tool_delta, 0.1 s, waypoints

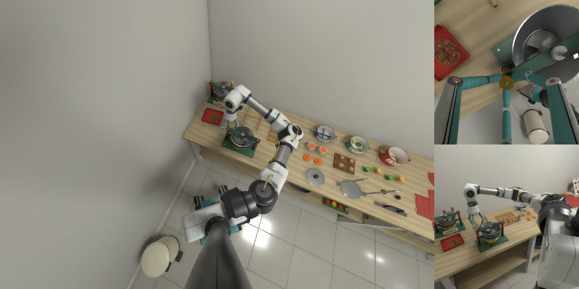R 78 902 521, 0 100 0, 10 0 -100, 22, tips 0 -17 198, 15 8 199, -16 9 199. Camera 1891, 0 92 40, 100 0 0

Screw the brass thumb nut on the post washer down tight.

R500500499500501601486t500519493i472492489m526483488
